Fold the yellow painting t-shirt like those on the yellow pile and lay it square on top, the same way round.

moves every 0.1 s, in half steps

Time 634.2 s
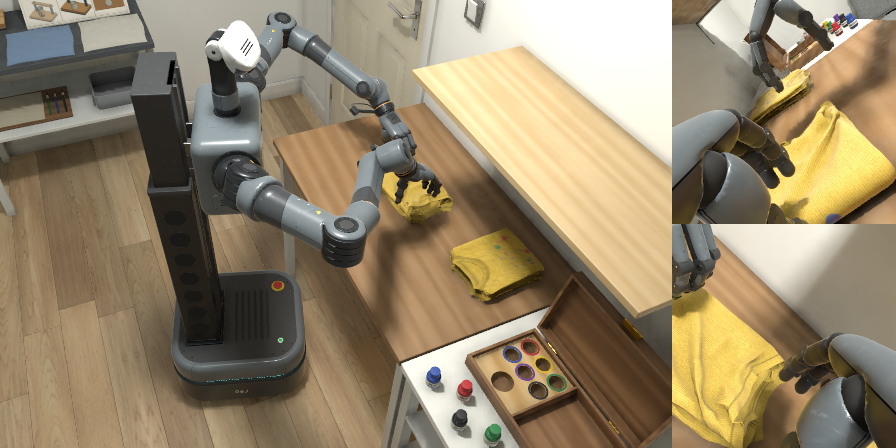C547 R568799561500600500585500553086t517495623i528598625m506598625r483598621e516745461 L559811613517595475447530579038t517481624i526426625m506426625r485425621e465744684

L502510498
L502510498
L502510498
L500510498
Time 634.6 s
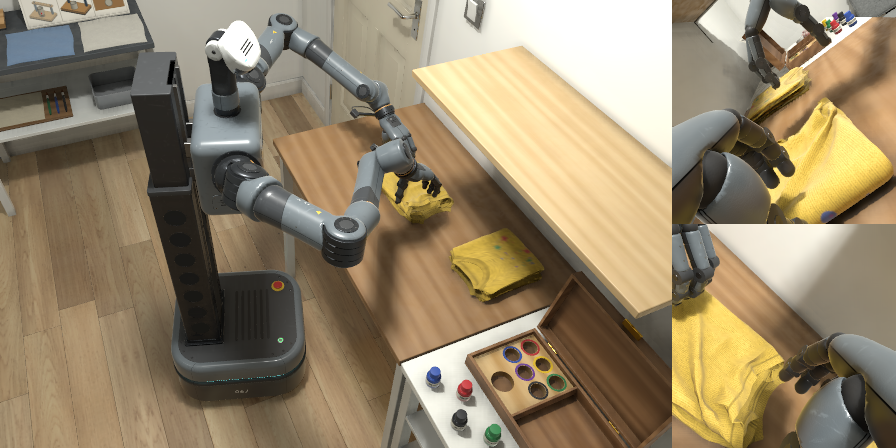C547 R568799561500600500585500553086t517495623i528598625m506598625r483598621e516745461 L559813612517595475447530579038t517481624i526426625m506426625r485425621e466745683

L500512496
L500512496e506502498
L502510498e506500498
L502510498e506500498
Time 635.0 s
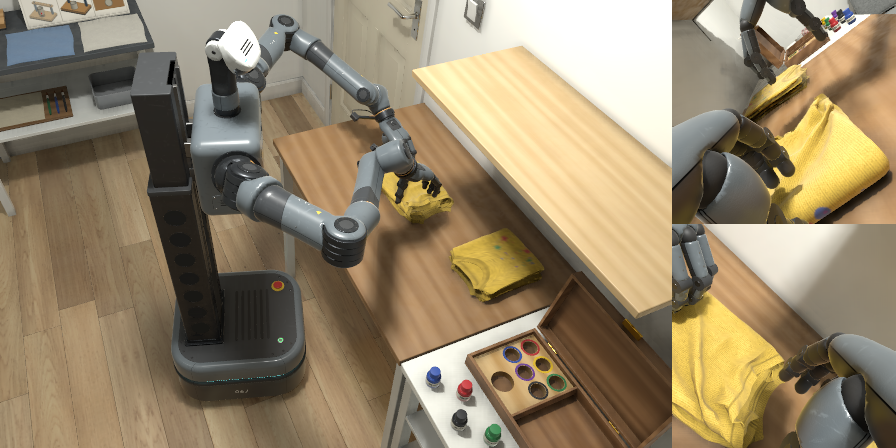C547 R568799561500600500585500553086t517495623i528598625m506598625r483598621e516745461 L559816612517595475447530579038t517481624i526426625m506426625r485425621e467746683

L500510498
L500510498
L500512498
L500512498
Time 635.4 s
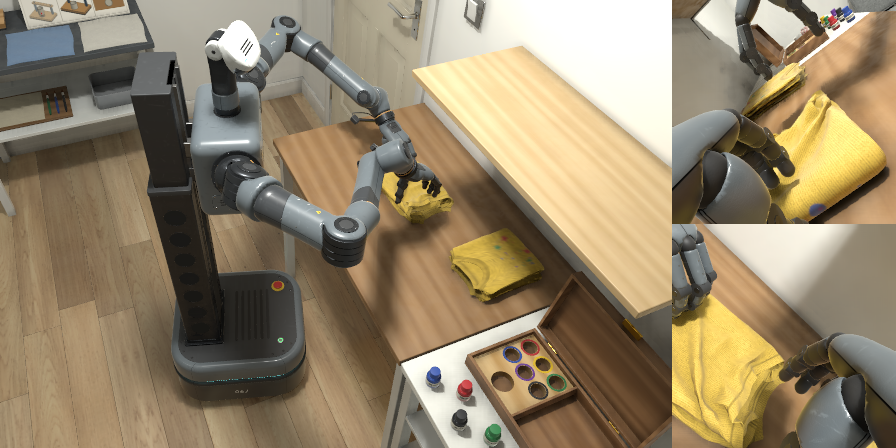C547 R568799561500600500585500553086t517495623i528598625m506598625r483598621e516744461 L560818611517595475447531579038t517481624i526426625m506426625r485425621e468747683

L500510500
L500510500
L500510500
L500512500
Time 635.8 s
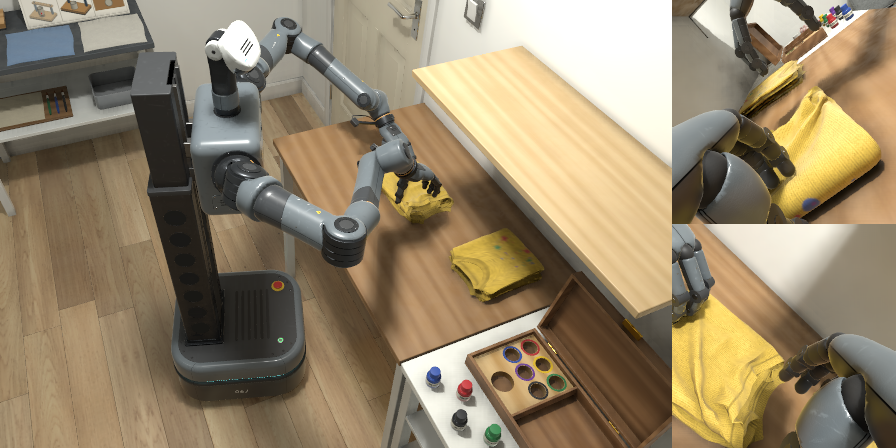C547 R568799561500600500585500553086t517495623i528598625m506598625r483598621e516744461 L560820611517595475447531579038t517481624i526426625m506426625r485425621e468748683

L500512500
L500512500
L500510498498500500500
L500508498
